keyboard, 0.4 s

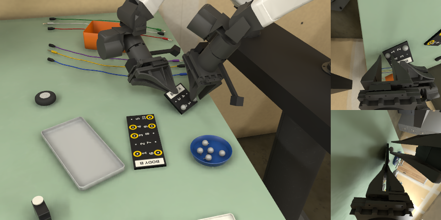R 38 529 783, 47 49 -73, 40 -86 -32, 5. L 100 538 773, -40 86 33, -83 -18 -53, 26. Camera 563, 2 60 80, 100 -3 0

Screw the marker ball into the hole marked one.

R> x5 L> d2 f2 s1 i19 q42 l16
